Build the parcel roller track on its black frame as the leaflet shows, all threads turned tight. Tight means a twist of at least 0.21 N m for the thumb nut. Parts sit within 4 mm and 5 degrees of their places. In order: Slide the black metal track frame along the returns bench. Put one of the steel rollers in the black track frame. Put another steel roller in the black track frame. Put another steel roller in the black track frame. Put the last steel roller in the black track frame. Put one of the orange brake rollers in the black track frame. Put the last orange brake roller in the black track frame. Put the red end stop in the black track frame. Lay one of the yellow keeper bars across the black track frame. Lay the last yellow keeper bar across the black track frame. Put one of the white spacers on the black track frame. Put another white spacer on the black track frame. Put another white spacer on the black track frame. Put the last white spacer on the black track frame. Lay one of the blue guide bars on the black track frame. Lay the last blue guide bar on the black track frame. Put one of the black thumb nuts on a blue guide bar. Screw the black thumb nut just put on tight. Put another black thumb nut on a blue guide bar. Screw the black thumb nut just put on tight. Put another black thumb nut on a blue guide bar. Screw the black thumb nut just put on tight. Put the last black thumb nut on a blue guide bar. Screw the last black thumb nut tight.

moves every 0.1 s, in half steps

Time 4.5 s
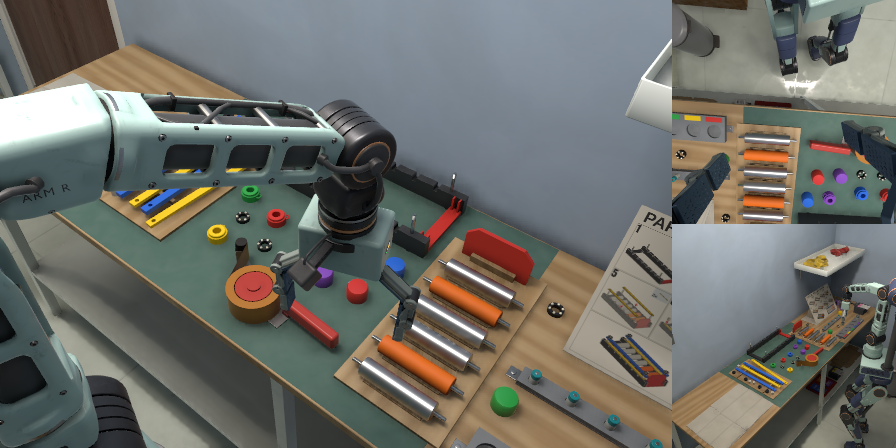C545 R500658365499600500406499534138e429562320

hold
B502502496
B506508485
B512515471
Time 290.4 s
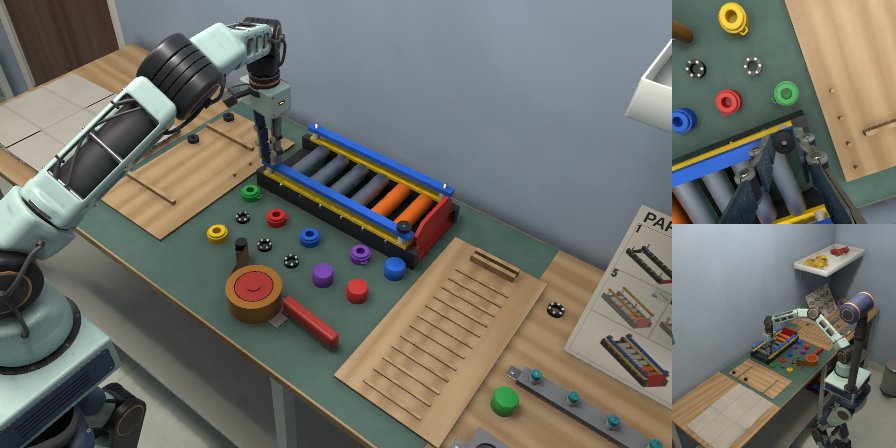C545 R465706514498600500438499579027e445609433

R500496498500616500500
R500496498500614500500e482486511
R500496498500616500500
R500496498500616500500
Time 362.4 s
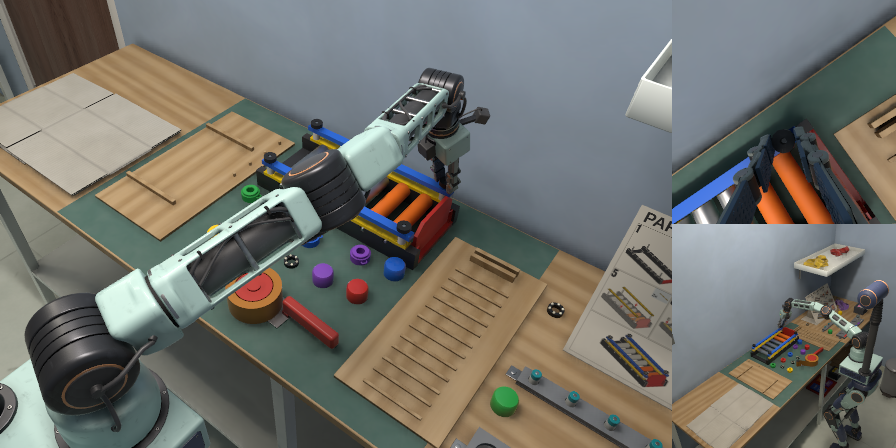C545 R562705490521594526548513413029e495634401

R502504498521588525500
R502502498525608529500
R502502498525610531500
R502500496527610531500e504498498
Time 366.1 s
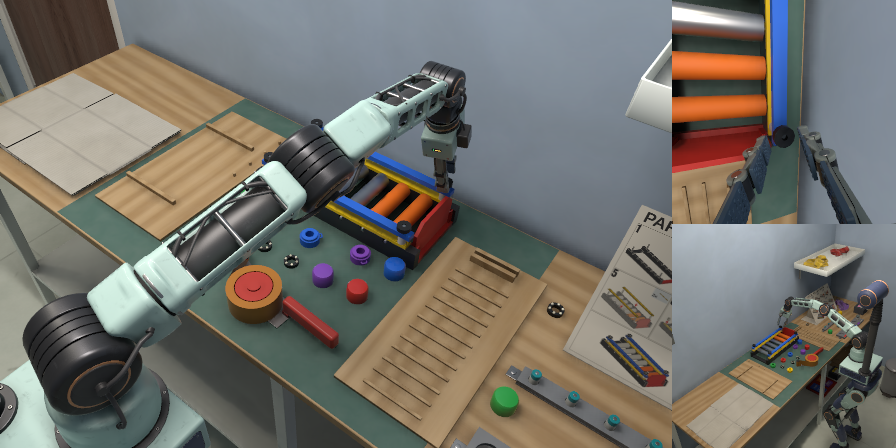C545 R561702490521594526527469591040e491627404

R500500500475392471500
R502502498475394471500
R500500500473390471500
R500500500473392471500
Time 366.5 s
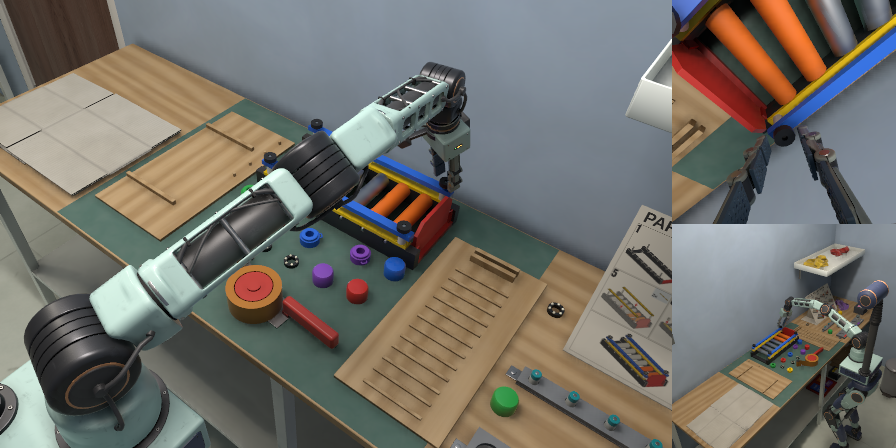C545 R561702489521594526445489583040e492628402

R500502502475394471500
R500502500475390469500
R500500500475392471500
R500498500475392471500
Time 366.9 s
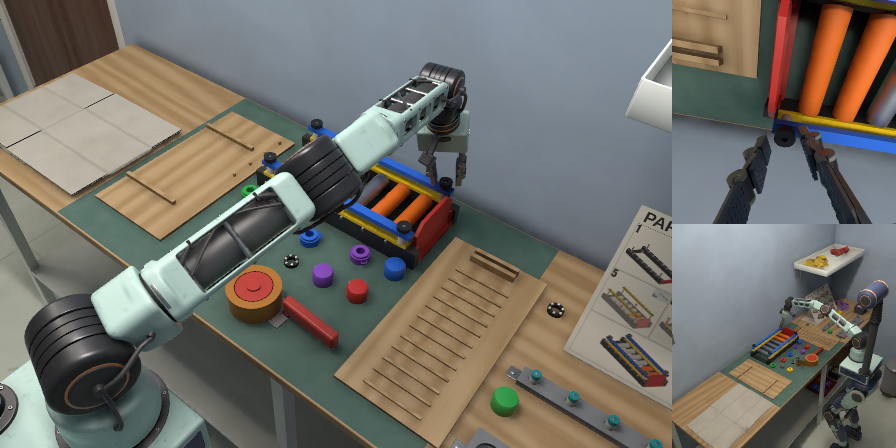C545 R561702490521594526403517517040e493629402

R500500500475390469500
R500502500475392471500e508510494
R500500500473392471500
R502502500473392469500
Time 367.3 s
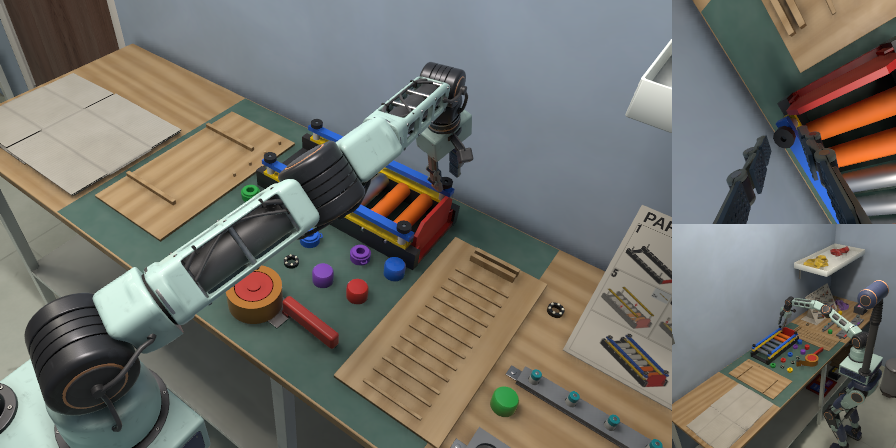C545 R561702490520594526429533438040e494631401

R500500500475392469500
R500502500475390471500
R500502500475392471500
R500508502475390471500
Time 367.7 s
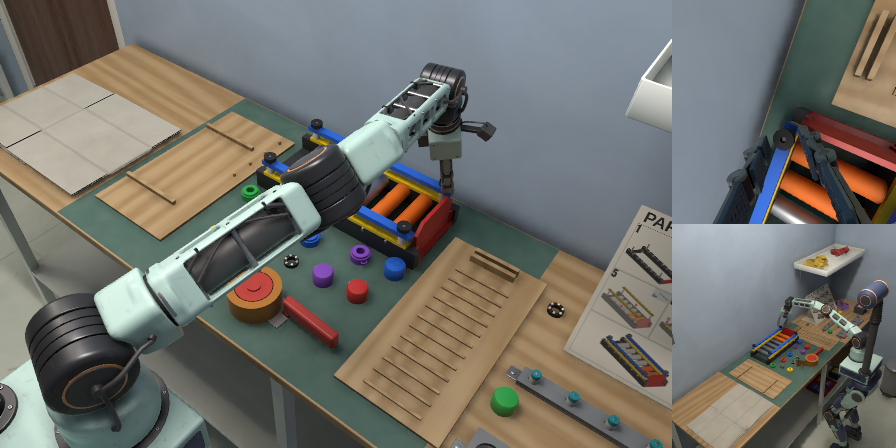C545 R561702490521594526505526404040e495632400

R502512502477400471496e508514498
R502516504485436482500
R500514502494476494486
hold
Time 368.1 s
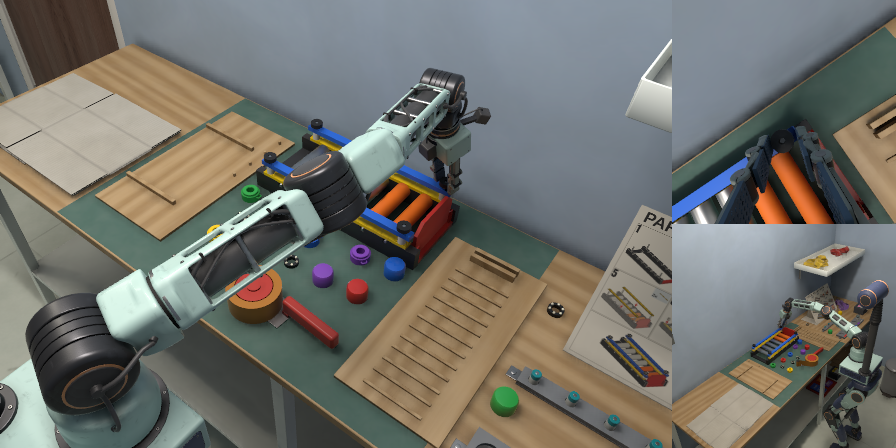C545 R562705490520594526553512416030e496635401

R500502500
hold
R502502498502508502500
R502502498510546512500
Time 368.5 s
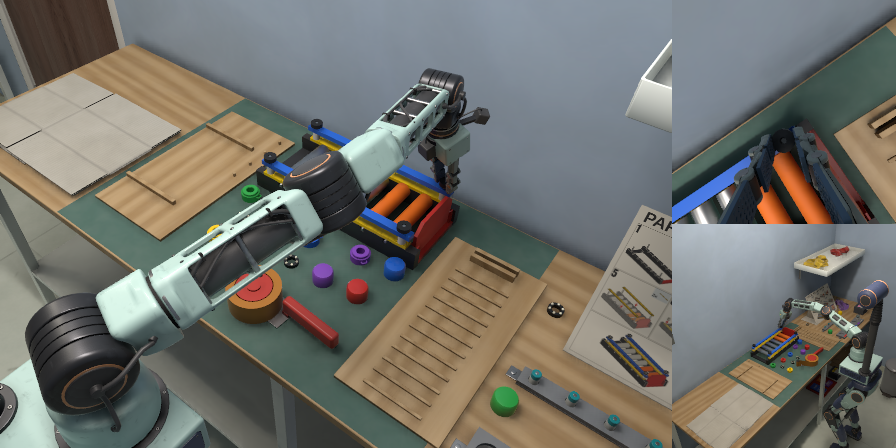C545 R562705490521594527551513415028e496635401

R502502500521586523500
R502500500525606529497
R502500498525610531500
R502498498527612531506
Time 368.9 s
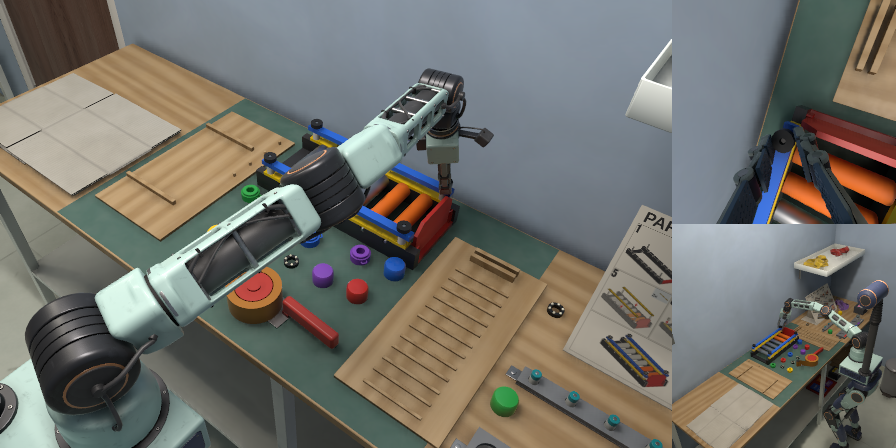C545 R561706491521594526480530407029e494634402

R502498496527610529500
R504498496525608529500e500498498
R502500496525610531500
R502500496525612531500
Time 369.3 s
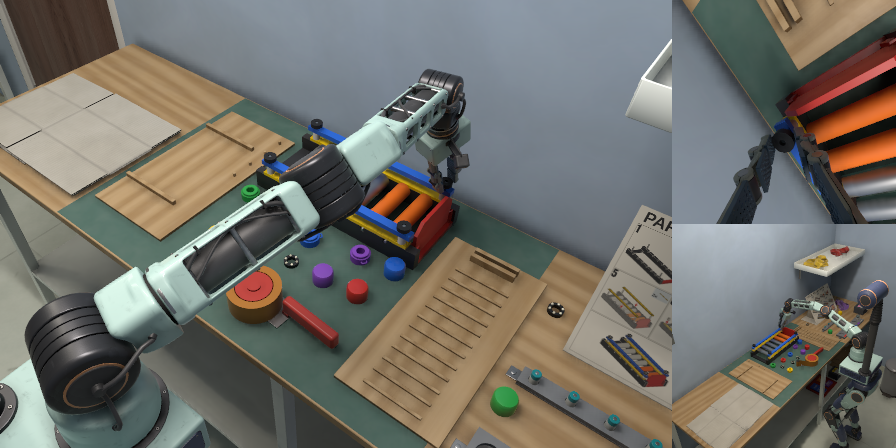C545 R562706491521594527414531460029e494632402

R502500494525608531500
R502500494525610531500
R500500496525610531500
R500498496525610531500
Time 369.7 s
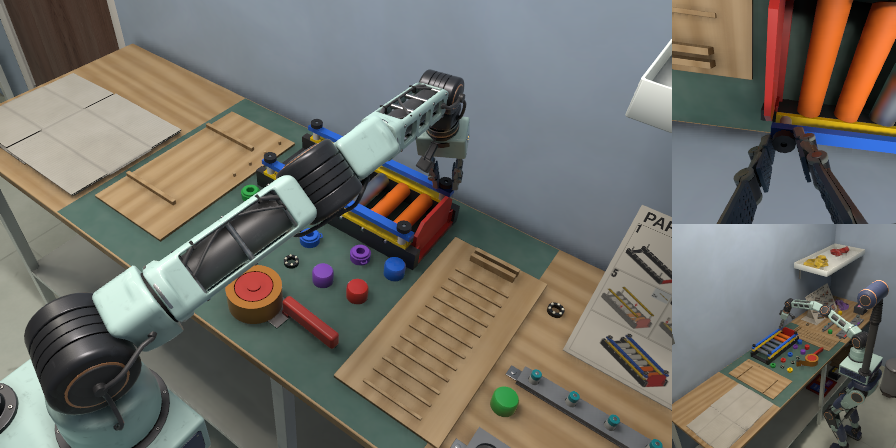C545 R562706490521594527409509541028e493631403

R500496496525608531500
R500496496525610531500e498498500
R500498498525610529500
R502496498527612531500
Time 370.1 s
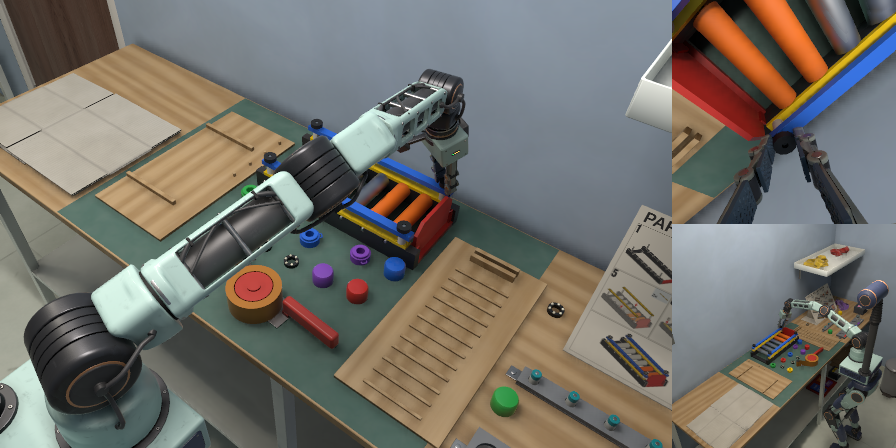C545 R562706490521594526468482593028e492631404

R502496496527612531500
R502496496527610529500
R502496496527610529500
R502496496527610529500
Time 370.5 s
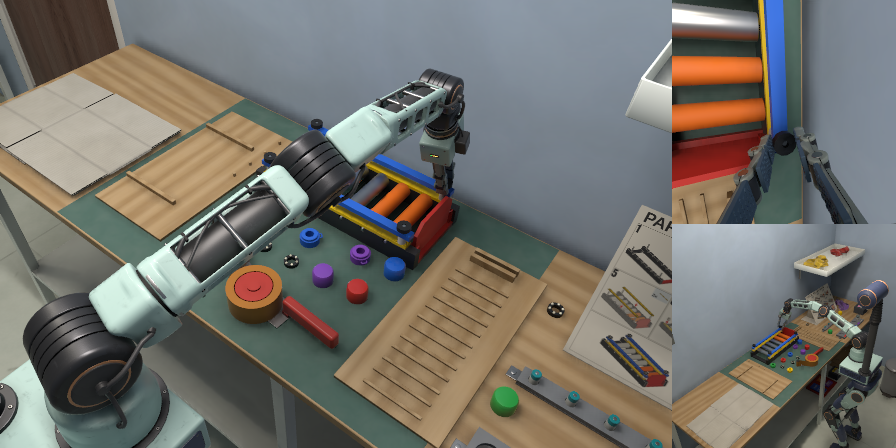C545 R562706491521594527550466580029e491629405

R500496496525610531500
R500496494525610531500
R500498496523604529511e498500500
R500498496515564518500
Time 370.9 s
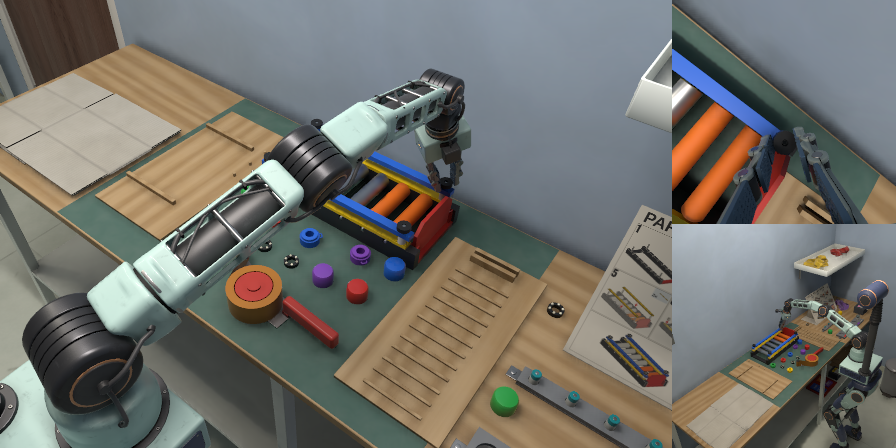C545 R562706490521594527596475513030e490628406

R500498496506526508500
hold
hold
hold
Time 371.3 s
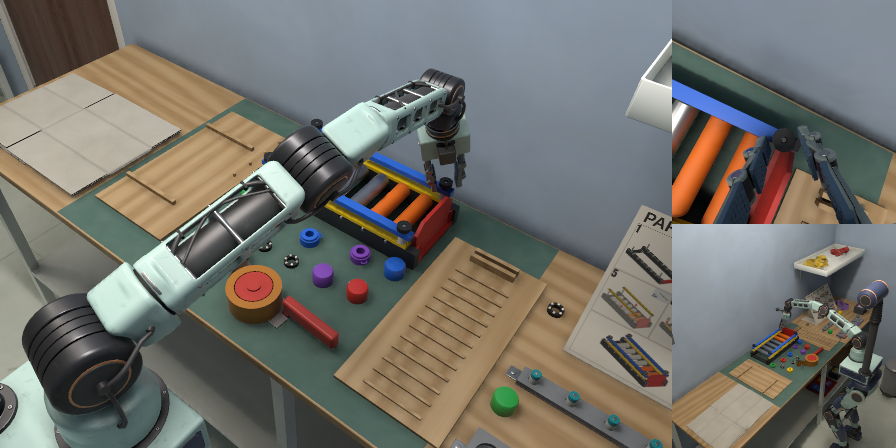C545 R562706490521594527598478501040e490628405

R498494500488454486500
R498486500477408475500
R498484498475394471500
R500486496475394471500
